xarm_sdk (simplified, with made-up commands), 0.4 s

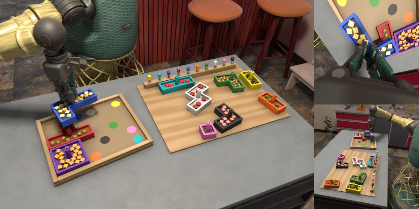R 449 -490 149, 0 1 -100, 50 -86 0, 11. Base. Camera 1127 -778 748, -49 53 -69, 73 69 2
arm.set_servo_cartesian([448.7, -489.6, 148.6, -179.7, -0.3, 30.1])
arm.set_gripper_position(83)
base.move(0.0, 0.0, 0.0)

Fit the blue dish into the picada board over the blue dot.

arm.set_servo_cartesian([416.8, -531.9, 119.8, -180.0, 0.3, 22.6])
arm.set_gripper_position(52)
